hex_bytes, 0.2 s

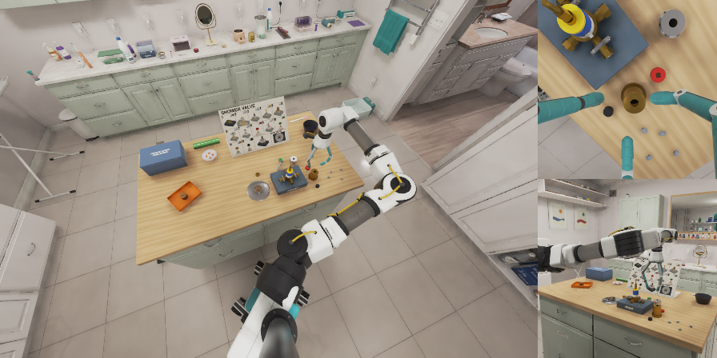R 249 793 598, 0 100 0, 77 0 64, 64, tips 0 -39 199, 33 19 199, -33 19 199. Base. Head -59 58. Camera 1837, 0 85 52, 100 0 0

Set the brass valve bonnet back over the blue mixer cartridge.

7B38869D681280163AA2A800800800800800800800800800800800800800800
